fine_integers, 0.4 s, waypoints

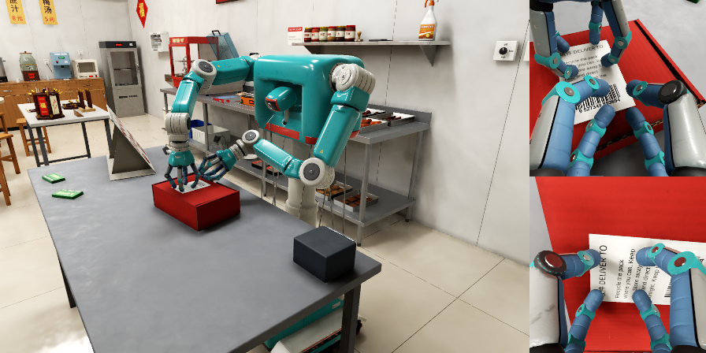R 523 -5 97, 1 0 -100, -85 52 -1, 47, tips 0 -30 123, 31 0 123, 0 31 123, -30 0 123. L 434 -32 111, 87 -18 -46, 19 -73 66, 20, tips 0 20 123, 20 0 124, 0 -13 121, -20 0 123. Base. Camera 913 1084 547, -52 -78 -35, -83 56 -1
52334,-460,9724,-15316,27313,-10,4673,0,-2958,12299,3101,0,12321,0,3055,12300,-3017,0,12292,43360,-3229,11128,22034,7100,12282,1967,0,1978,12333,1982,0,12362,0,-1329,12079,-1991,0,12280,0,0,0

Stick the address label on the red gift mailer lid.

52228,-738,8812,-15385,27475,30,5265,0,-3552,12407,3017,0,12326,0,3067,12295,-3634,0,12491,42291,-3186,11047,22060,7125,12266,2503,0,2049,12328,1993,0,12358,0,-1856,12312,-2033,0,12283,3,1,-2
